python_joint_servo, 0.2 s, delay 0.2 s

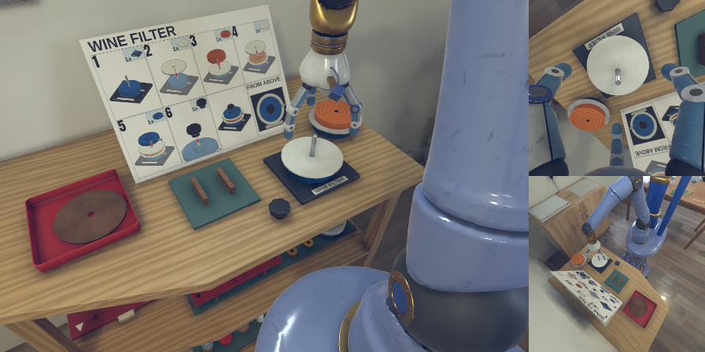R joints 35 17 5 108 -2 54 -54, 420 -217 136, 1 0 -100, 91 41 1, 130, tips 0 -74 147, 63 36 147, -63 37 147. Torso joints 453. Base. Camera 64 228 526, 54 -46 -70, -65 -76 0
arm.servo_j([0.611, 0.299, 0.079, 1.889, -0.027, 0.947, -0.942])
arm.gripper.move(0.130)
arm.move_thumb(0.000, -0.074, 0.147)
arm.move_index(0.063, 0.036, 0.147)
arm.move_middle(-0.063, 0.037, 0.147)
torso.move(0.453)
base.move(0.000, 0.000, 0.000)

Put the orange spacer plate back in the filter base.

arm.servo_j([0.669, 0.463, 0.055, 1.645, -0.026, 1.032, -1.027])
arm.gripper.move(0.125)
arm.move_thumb(0.000, -0.072, 0.147)
arm.move_index(0.058, 0.034, 0.147)
arm.move_middle(-0.060, 0.035, 0.148)
